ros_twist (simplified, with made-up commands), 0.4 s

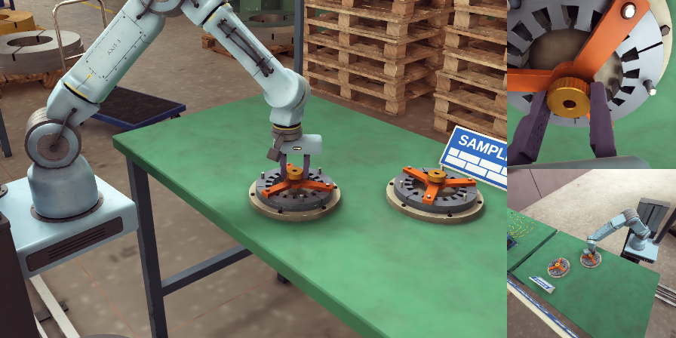R 437 -358 67, 0 0 -100, -65 76 0, 39. Base. Camera -343 -1116 636, 59 66 -46, 74 -68 -2

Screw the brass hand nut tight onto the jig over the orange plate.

twist: {linear: {x: 0.039, y: 0.006, z: 0.000}, angular: {x: 0.00, y: 0.00, z: -2.09}}
gripper: {position: 0.028}
cmd_vel: {linear: {x: 0.000, y: 0.000}, angular: {z: 0.000}}
